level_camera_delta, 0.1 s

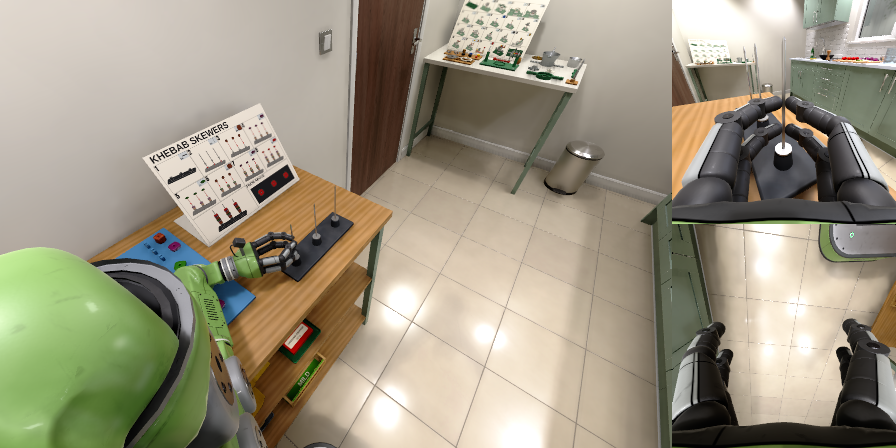R 546 749 6, 0 100 0, -88 0 48, 126, tips 18 -74 147, 18 74 147, -18 74 147, -18 -74 147. L -121 597 496, 89 0 45, 45 3 -89, 2, tips 18 8 147, 18 -10 146, -18 -9 147, -18 9 147. Base. Head 29 46. Camera 1549, 0 72 70, 100 0 0

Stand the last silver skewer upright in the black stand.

R500500500i500500500m500500500 L487493495500499501504t500502500i500498500m500498500r500502500 B500500500 E499500
